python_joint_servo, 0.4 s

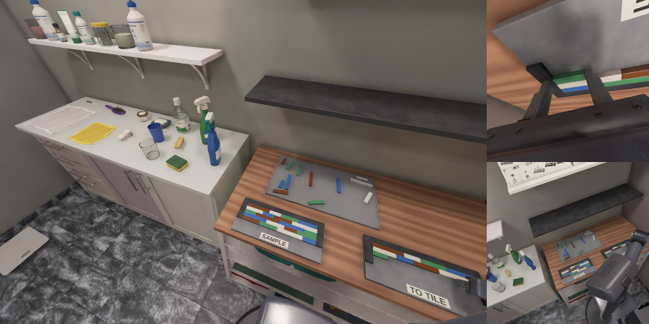R joints 54 50 87 44 24 -91, 439 -417 857, 47 -17 -87, 6 99 -16, 52. Torso joints 504. Base. Camera 17 185 1535, 67 29 -68, 40 -92 0
arm.servo_j([0.944, 0.872, 1.517, 0.767, 0.415, -1.582])
arm.gripper.move(0.052)
torso.move(0.504)
base.move(0.000, 0.000, 0.000)

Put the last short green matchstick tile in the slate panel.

arm.servo_j([0.946, 0.843, 1.522, 0.731, 0.433, -1.544])
